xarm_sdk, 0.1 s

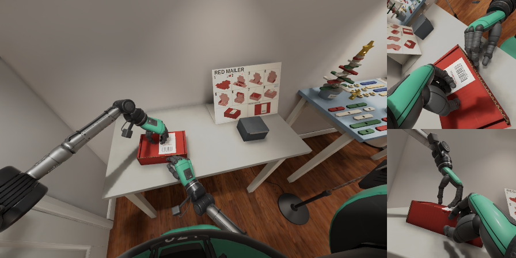R 406 52 44, 65 57 -50, 61 -1 79, 6, tips 15 32 124, 15 62 126, 6 43 74, -10 40 66, -22 39 59. L 502 97 82, 2 14 -99, -2 99 14, 22, tips 15 -28 124, 21 -66 125, 4 -63 125, -13 -67 122, -28 -68 109. Base. Head -8 46. Camera 99 -11 606, 65 -10 -75, -14 -99 1
right.set_servo_cartesian([405.7, 52.1, 43.8, 122.1, -21.2, 118.6])
right.set_gripper_position(52)
right.move_thumb(15.4, 31.8, 124.5)
right.move_index(15.4, 62.2, 125.7)
right.move_middle(6.1, 43.2, 74.2)
right.move_ring(-9.8, 40.3, 65.8)
right.move_little(-21.6, 39.3, 59.2)
left.set_servo_cartesian([501.9, 97.5, 82.4, 172.2, 1.5, -179.2])
left.set_gripper_position(194)
left.move_thumb(15.0, -27.7, 124.3)
left.move_index(21.5, -65.7, 124.9)
left.move_middle(4.4, -63.4, 125.3)
left.move_ring(-12.7, -66.9, 121.6)
left.move_little(-27.7, -68.2, 109.3)
base.move(0.0, 0.0, 0.0)
head.move(-8.0, 46.0)

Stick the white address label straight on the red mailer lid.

right.set_servo_cartesian([406.0, 52.4, 43.7, 122.2, -21.2, 118.6])
right.set_gripper_position(54)
right.move_thumb(15.2, 31.6, 124.5)
right.move_index(15.2, 62.1, 125.7)
right.move_middle(5.7, 43.3, 73.9)
right.move_ring(-9.9, 40.3, 65.0)
right.move_little(-21.4, 39.4, 59.2)
left.set_servo_cartesian([529.0, 98.2, 79.5, 171.9, -0.4, -179.2])
left.set_gripper_position(213)
left.move_thumb(15.3, -27.6, 124.6)
left.move_index(21.5, -66.3, 125.1)
left.move_middle(4.1, -67.8, 127.0)
left.move_little(-27.7, -68.1, 109.2)
